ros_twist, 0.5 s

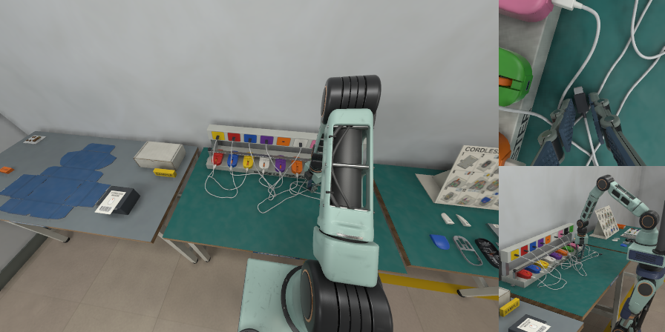R 530 -110 24, 9 -14 -99, -84 -55 0, 23. Base. Camera -5 146 771, 65 9 -76, 14 -99 0

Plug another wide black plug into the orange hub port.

twist: {linear: {x: 0.000, y: 0.000, z: -0.001}, angular: {x: 0.00, y: 0.00, z: -0.01}}
gripper: {position: 0.000}
cmd_vel: {linear: {x: 0.000, y: 0.000}, angular: {z: 0.000}}
